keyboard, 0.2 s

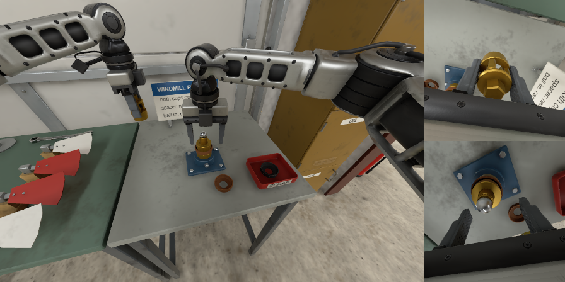R -16 274 329, 0 100 0, 100 0 4, 76. L -230 213 398, 1 100 0, -23 0 97, 43. Base. Head -2 40. Camera 395, 0 65 76, 100 0 0

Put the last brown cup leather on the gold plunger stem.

R> d20 f4 s31 z2 L> x9
